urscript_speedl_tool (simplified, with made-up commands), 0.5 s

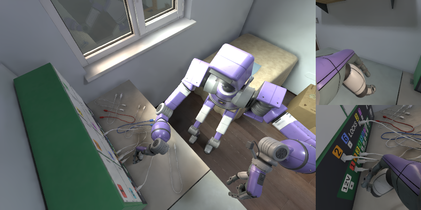R -205 934 201, -47 62 -63, -56 34 76, 0, tips 11 47 121, 24 43 122, 6 44 67, -10 42 59. L 238 704 46, -60 79 -9, 9 19 98, 13, tips 15 -27 124, 15 -67 125, 6 -44 74, -10 -40 66. Base. Camera 1006, -6 84 54, 100 7 0

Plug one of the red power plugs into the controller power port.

right: speedl(in_tool([0.002, 0.020, 0.059, -0.03, 0.02, 0.06]), a=5)
right: rq_move(253)
right: set_thumb([-0.002, -0.024, 0.013])
right: set_index([-0.004, 0.023, 0.011])
right: set_middle([0.000, 0.001, -0.007])
right: set_ring([0.000, 0.002, -0.007])
left: speedl(in_tool([0.000, 0.000, 0.000, 0.00, 0.00, 0.00]), a=5)
left: rq_move(220)
left: set_thumb([0.000, 0.000, 0.000])
left: set_index([0.000, 0.000, 0.000])
left: set_middle([0.000, 0.000, 0.000])
left: set_ring([0.000, 0.000, 0.000])
set_base([0.000, 0.000, 0.000])
